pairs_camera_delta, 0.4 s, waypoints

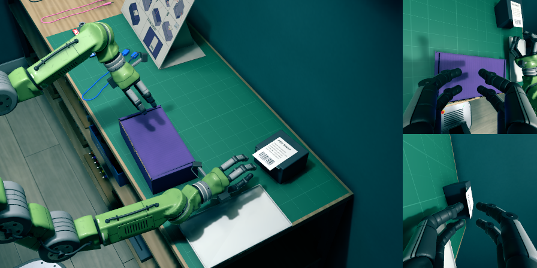R 129 98 1472, 79 -37 49, 17 -64 -75, 22, tips 19 -19 146, 18 19 147, -18 19 147, -18 -19 147. L -168 -88 1545, 48 72 51, 41 33 -85, 30, tips 18 23 147, 18 -23 146, -18 -23 146, -18 23 146. Base. Camera 2033, 0 -68 -73

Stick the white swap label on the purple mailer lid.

R: position x=+14 y=+4 z=+7 rotation rx=-4.1 ry=+4.2 rz=-6.3 grip=+1 thumb thumb_x=+0 thumb_y=+0 thumb_z=+0 index index_x=+0 index_y=+0 index_z=+0 middle middle_x=+0 middle_y=+0 middle_z=+0 ring ring_x=+0 ring_y=-1 ring_z=+0 | L: position x=-6 y=-1 z=-1 rotation rx=+0.4 ry=-0.3 rz=-0.2 thumb thumb_x=+0 thumb_y=+0 thumb_z=+0 index index_x=+0 index_y=+0 index_z=+0 middle middle_x=+0 middle_y=+0 middle_z=+0 ring ring_x=+0 ring_y=+0 ring_z=+0 | base forward=-1 left=+0 turn_left=+0.0
